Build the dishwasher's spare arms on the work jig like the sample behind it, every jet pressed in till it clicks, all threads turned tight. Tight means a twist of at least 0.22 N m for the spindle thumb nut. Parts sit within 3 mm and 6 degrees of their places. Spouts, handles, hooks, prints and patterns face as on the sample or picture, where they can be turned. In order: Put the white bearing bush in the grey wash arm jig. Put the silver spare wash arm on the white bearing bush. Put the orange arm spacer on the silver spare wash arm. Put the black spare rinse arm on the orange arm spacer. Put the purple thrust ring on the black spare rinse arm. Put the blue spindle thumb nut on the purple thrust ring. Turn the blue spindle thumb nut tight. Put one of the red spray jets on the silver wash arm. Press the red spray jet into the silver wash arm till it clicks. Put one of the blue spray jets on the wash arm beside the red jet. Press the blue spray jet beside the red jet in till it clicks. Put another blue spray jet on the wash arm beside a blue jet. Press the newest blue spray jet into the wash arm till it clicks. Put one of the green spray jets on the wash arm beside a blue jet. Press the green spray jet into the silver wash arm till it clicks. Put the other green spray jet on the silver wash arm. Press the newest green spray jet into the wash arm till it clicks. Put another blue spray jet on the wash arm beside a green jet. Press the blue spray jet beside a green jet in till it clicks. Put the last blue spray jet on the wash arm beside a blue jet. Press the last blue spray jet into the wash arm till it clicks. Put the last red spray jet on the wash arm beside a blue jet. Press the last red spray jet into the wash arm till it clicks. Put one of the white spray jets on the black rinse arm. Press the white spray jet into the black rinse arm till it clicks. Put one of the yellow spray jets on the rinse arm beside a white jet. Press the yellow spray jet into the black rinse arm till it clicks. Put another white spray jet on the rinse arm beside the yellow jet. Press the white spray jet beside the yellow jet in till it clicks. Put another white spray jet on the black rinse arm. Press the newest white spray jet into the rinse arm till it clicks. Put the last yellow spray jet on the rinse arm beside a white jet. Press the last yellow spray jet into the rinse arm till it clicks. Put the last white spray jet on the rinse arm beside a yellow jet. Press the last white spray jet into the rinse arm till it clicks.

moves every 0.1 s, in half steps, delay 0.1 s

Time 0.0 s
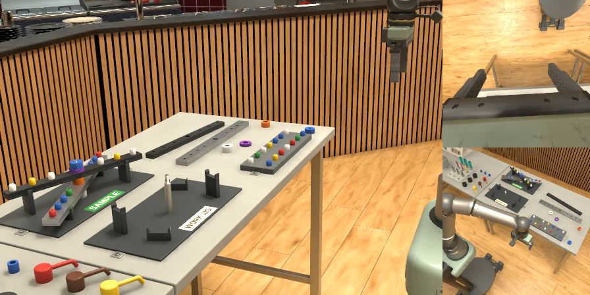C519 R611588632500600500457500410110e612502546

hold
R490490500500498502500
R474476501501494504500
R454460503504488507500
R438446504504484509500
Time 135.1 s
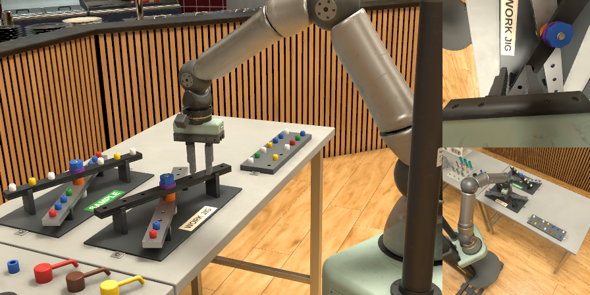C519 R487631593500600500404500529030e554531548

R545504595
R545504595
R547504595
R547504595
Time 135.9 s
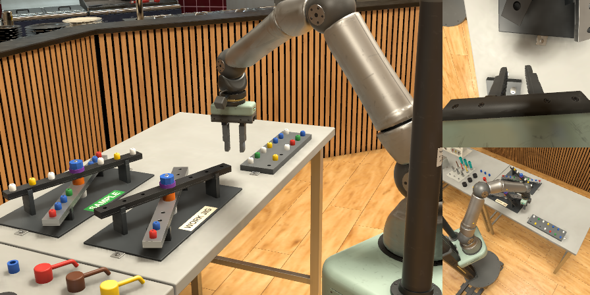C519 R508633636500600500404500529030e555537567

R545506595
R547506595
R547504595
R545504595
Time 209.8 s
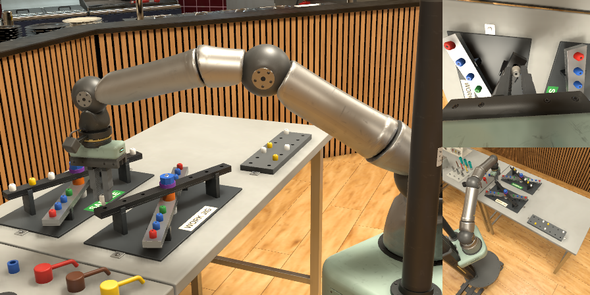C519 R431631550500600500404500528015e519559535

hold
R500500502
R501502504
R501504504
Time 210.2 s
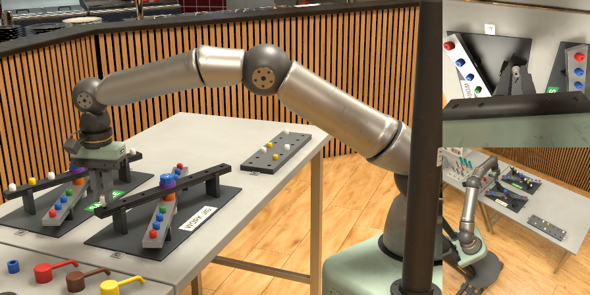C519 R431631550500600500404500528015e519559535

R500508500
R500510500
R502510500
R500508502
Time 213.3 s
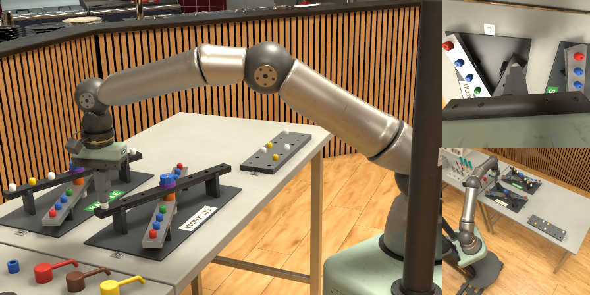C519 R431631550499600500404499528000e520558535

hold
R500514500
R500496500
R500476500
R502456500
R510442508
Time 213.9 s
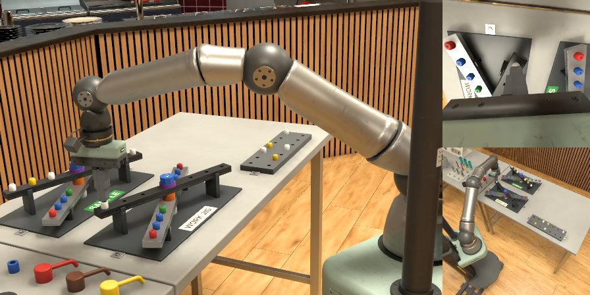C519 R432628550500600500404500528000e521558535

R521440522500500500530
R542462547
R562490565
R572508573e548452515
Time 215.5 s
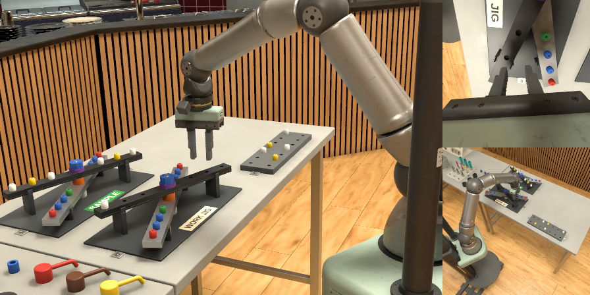C519 R487629607499600500404500528030e551534554

R570516574
R570518574
R570518574
R572518575
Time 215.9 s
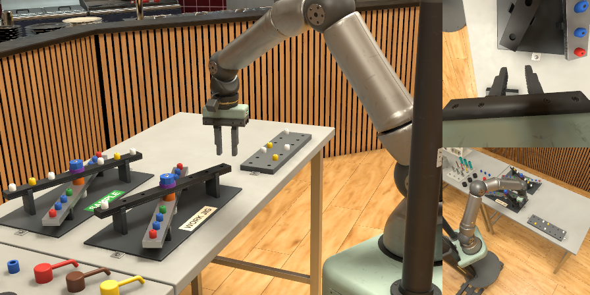C519 R505634626500600500404500528030e555535562

R572518573
R572518575
R570518576
R570518574
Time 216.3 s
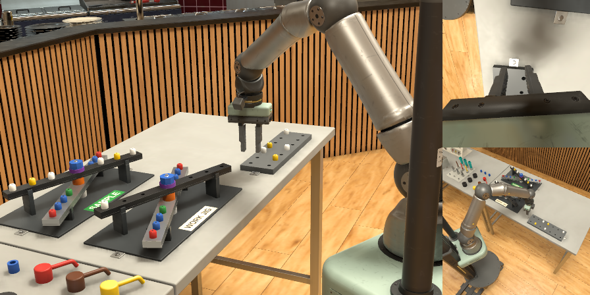C519 R521638642500600500404500528030e558538571

R567518568
R549522549
R528526529
R511518512
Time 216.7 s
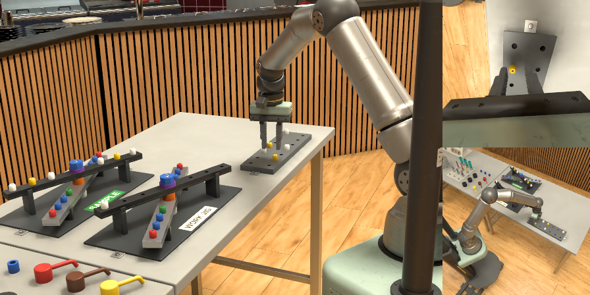C519 R532643653500600499404500528030e560541579

hold
hold
hold
R502510500
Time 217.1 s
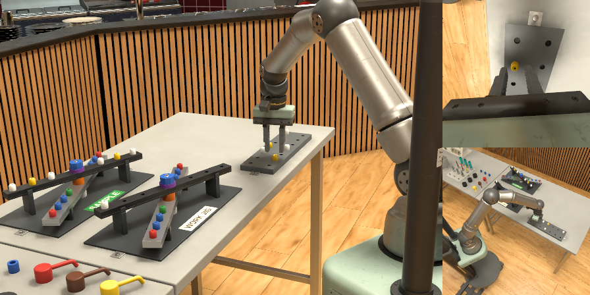C519 R532643654500600500404500528030e560542579

R504520499
R502522500
R500518500
R500514500
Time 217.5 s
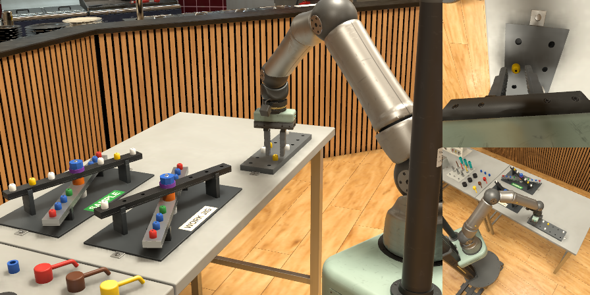C519 R533647654500600500404500528030e559543581

R502510500
R500506498
R500504500
R500502500
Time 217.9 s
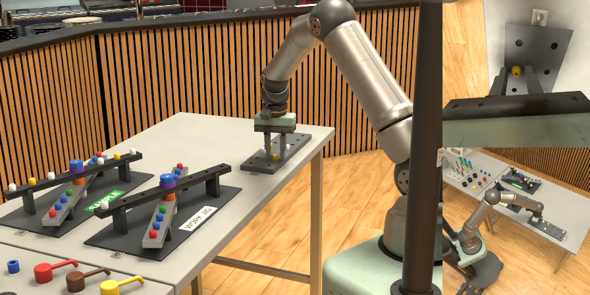C519 R533649654500600500404500528030e559543581

hold
R500500500500500500470
hold
hold
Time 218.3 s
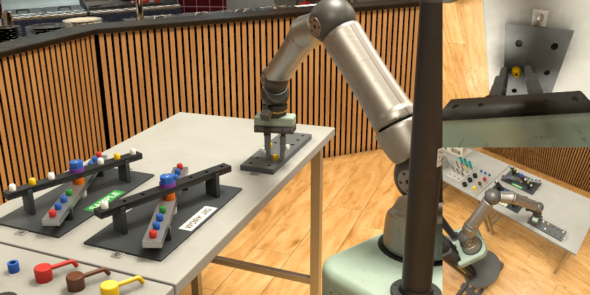C519 R533649654500600500404500528015e559544581

hold
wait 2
R500484500
R500466498
R495450495
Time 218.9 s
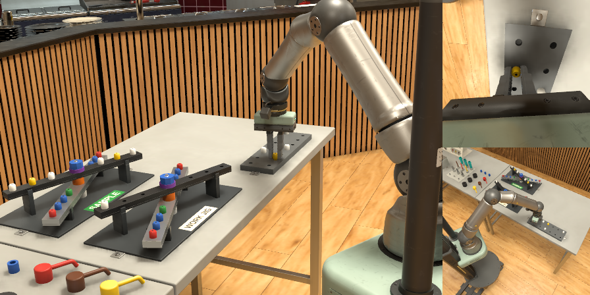C519 R533646654500600500404500528015e560542580

R490440490
R472436471500500498500
R451442451
R436462433
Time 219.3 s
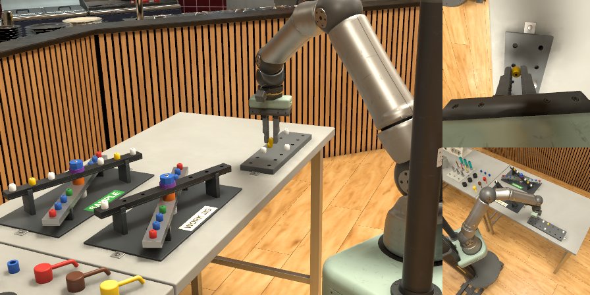C519 R526632647500600500404500528015e561537572

R433480428
R430488426500500500500
R428488427
R428488427
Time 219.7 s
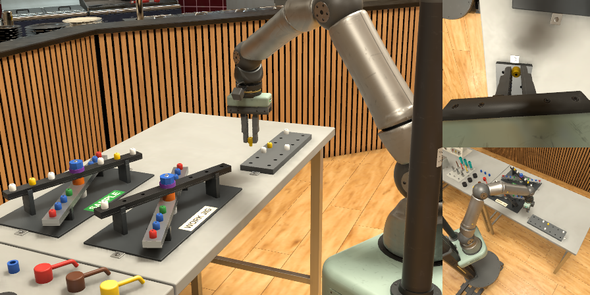C519 R509628629500600500404500528015e558534563

R430490426
R430490424
R428488425
R428488427
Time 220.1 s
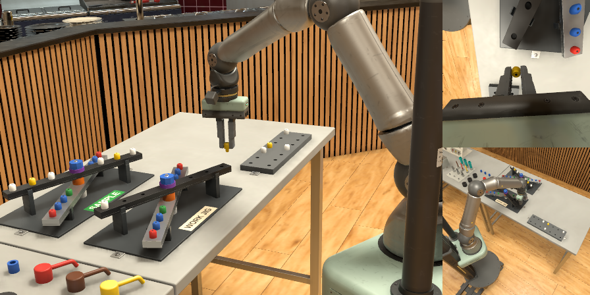C519 R493626612501600500404500528015e555533556

R430488426
R430488426
R428488427
R428490427
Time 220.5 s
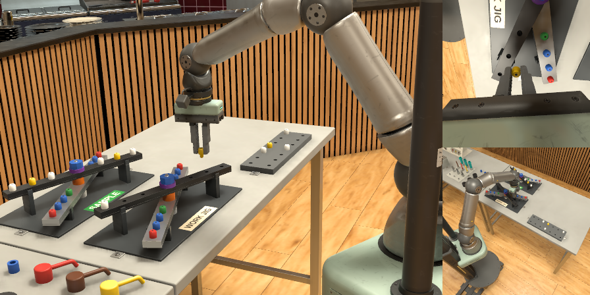C519 R479623598501600500404500528015e549534550

R430488426
R430488426
R428488427
R428490427
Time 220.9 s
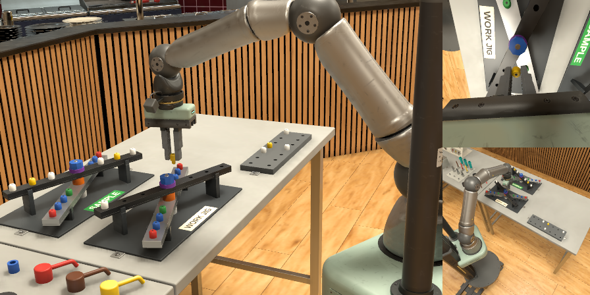C519 R461620579501600500404501528015e542538545

R430490426
R430490426
R431498428
R441524438
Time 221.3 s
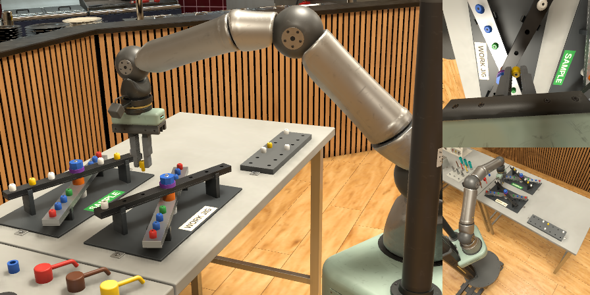C519 R447619565501600500404501528015e533545540

R454548452
R472556473
R490548490
R500528500
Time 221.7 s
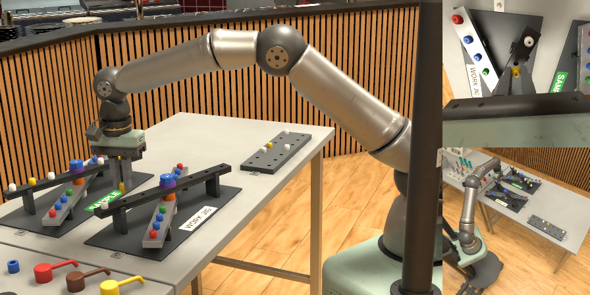C519 R441631558501600500404501528015e526551538

hold
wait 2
R500500500
R500502500
R500506500
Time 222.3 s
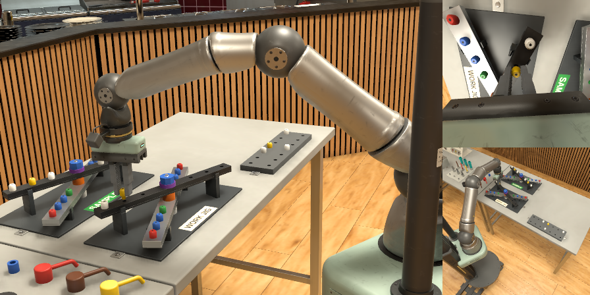C519 R441631558500600500404500528015e526551538

R500508500
R500510500
R502508500
R500506500
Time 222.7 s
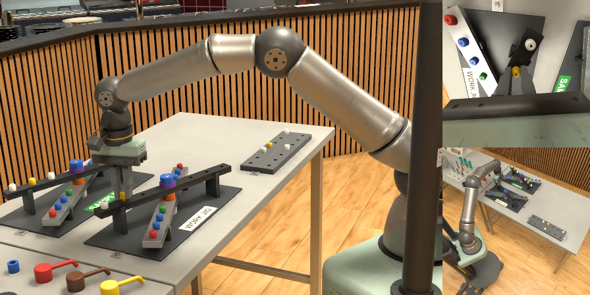C519 R441633558500600500404500528015e526552538

hold
R500500500
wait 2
R500502500
R500504500500500500510e498500492
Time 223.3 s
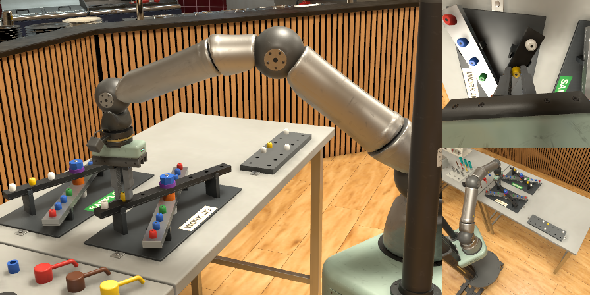C519 R441633558500600500404500528015e526552538

R500504500
hold
hold
hold
R500490500
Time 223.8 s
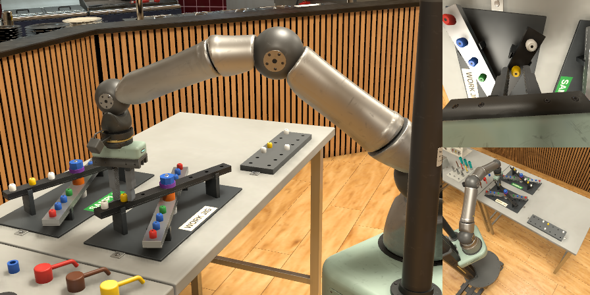C519 R441634558500600500404500528025e525552537

R500482500
R500482500
R500486500500500500475
hold
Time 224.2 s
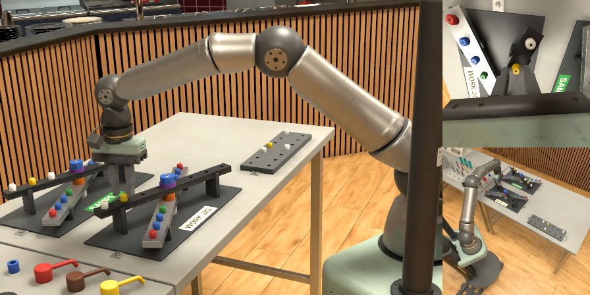C519 R441631558500600500404500528025e526551537

R502500500
R500510500
R500518500
R500520500
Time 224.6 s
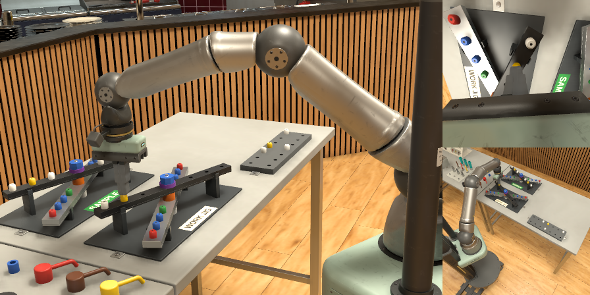C519 R441631558500600500404500528000e526551537

R500528500
R500532500
R500532498
R500534498
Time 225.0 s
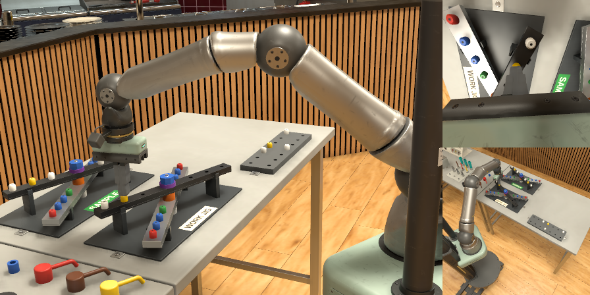C519 R441631558499600500404499528000e526551537

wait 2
R500514498
R500496498
R500476498
R503458504500500500530
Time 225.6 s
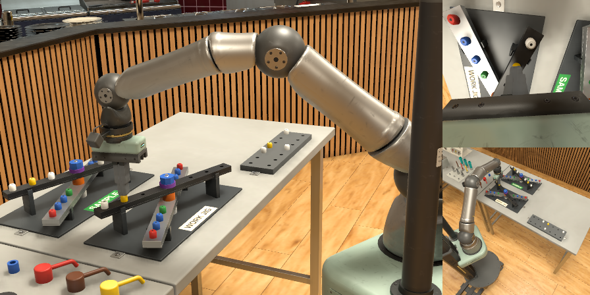C519 R441628558500600500404500528000e527551537

R514458520
R528466539
R547484562
R559506580
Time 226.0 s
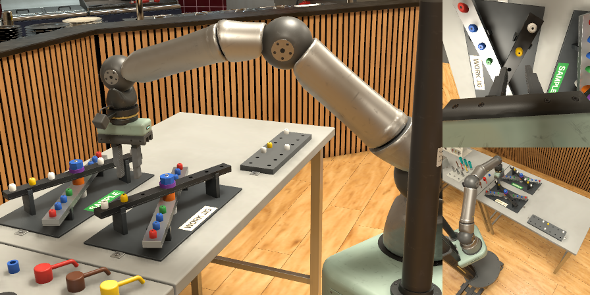C519 R447622566500600500404500528030e532545540

R562516588
R564516585
R563514583
R562514586
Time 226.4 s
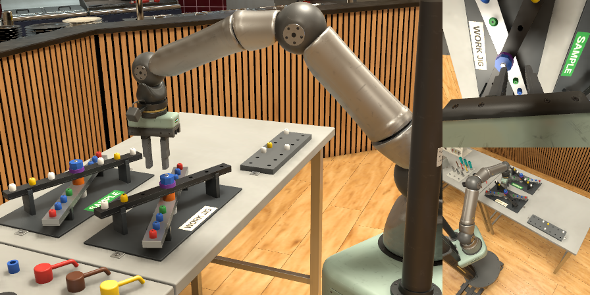C519 R463626588500600500404500528030e539541547

R562516586
R564516585
R564514585
R564514587
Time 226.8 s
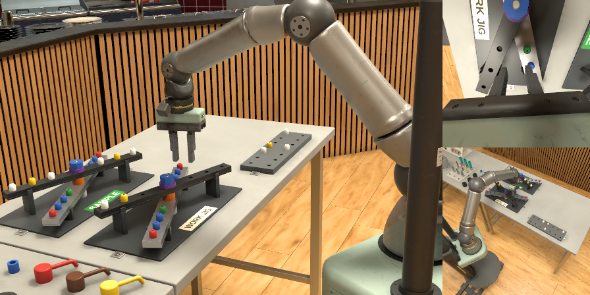C519 R476629604500600500404500528030e544539554

R562516586
R562516586
R564514585
R564514585
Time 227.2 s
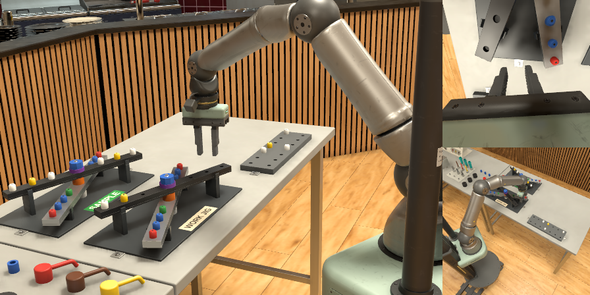C519 R490632624500600500404500528030e548540563

R562516586
R562516586
R564516585
R564516585
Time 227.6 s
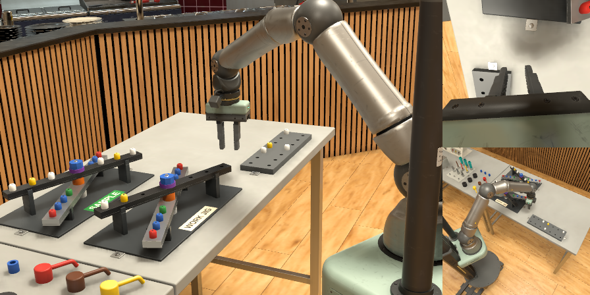C519 R506636645500600500404501528030e551543573

R562514586
R562514586
R564516585
R561516580
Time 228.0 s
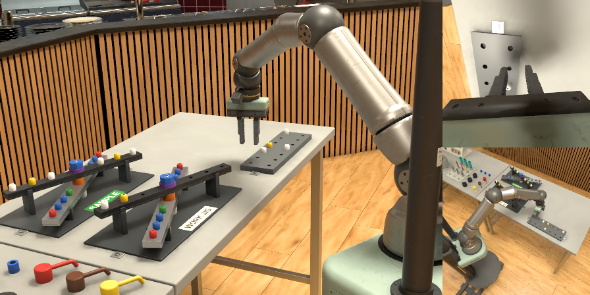C519 R518639662501600500404501528030e554549585

R542522559
R525528534
R511518514
hold
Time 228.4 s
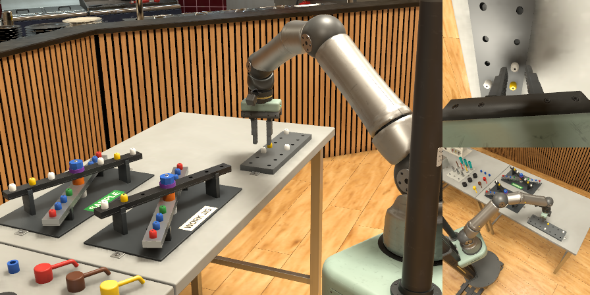C519 R525644671501600500404501528030e556554592

hold
hold
R500512500
R502520500500500502500
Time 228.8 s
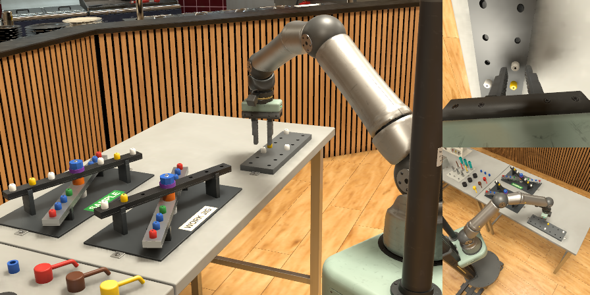C519 R525644671501600500404500528030e556554592

R502522500
R502518500
R500516500
R500512500
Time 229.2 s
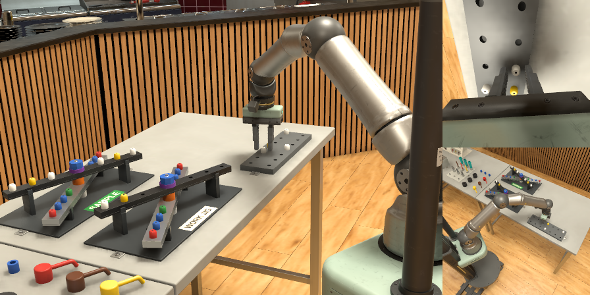C519 R526649671500600500404500528030e556555593

hold
R500502500
R500500500500500500470
hold
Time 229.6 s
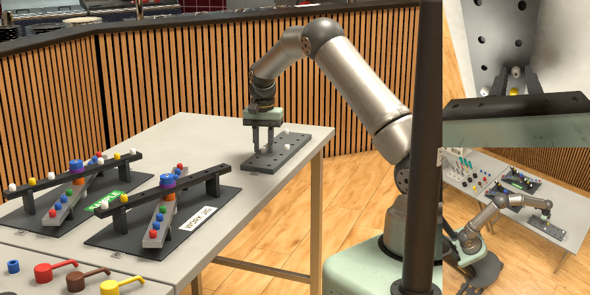C519 R526649671500600500404500528015e556555593

R500500500
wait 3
R500484500
R497470496
R486462482
